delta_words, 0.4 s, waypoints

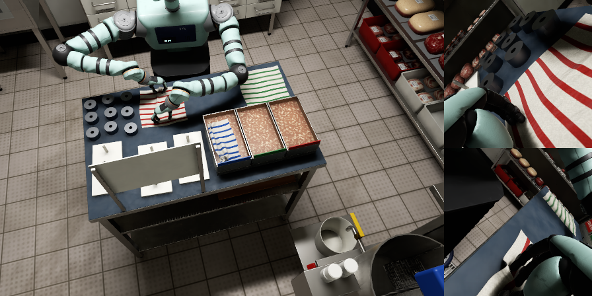R -298 1213 1019, 0 100 0, 97 0 25, 21, tips 13 22 104, 18 62 105, 4 50 105. L -262 1213 856, 0 100 0, 97 0 25, 40, tips 13 -14 104, 18 -63 105, 3 -72 105. Base. Camera 2075, 0 87 50, 100 0 0

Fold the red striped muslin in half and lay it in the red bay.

R right 1 down 3 tipaway 0 close 21t502519494i499487497m500492497 L right 1 down 4 near 1 tipaway 0 close 35t501478495i500515497m500511499 B500500500
